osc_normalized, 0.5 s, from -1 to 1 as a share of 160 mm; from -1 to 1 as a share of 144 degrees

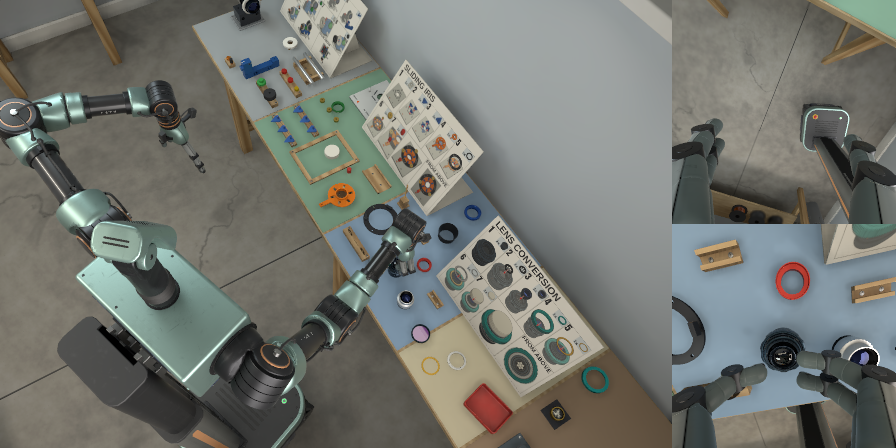R 618 -217 74, 0 0 -100, -48 -88 0, 28, tips 0 -25 129, 12 20 131, -12 20 131. L 396 423 274, 0 0 -100, 0 -100 0, 126, tips 0 75 145, 12 -74 147, -12 -74 147. Base. Camera -9 -473 1535, 36 29 -88, 65 -76 1

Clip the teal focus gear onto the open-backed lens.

[-0.006, 0.001, 0.048, 0.000, 0.000, 0.000, 0.42, 0.000, 0.000, 0.000, 0.000, 0.016, 0.000, 0.000, 0.019, 0.000, -0.002, 0.000, 0.001, 0.000, 0.000, 0.000, -1.00, 0.000, 0.000, 0.000, 0.000, 0.000, 0.000, 0.000, 0.000, 0.000, 0.000, 0.000, 0.000]
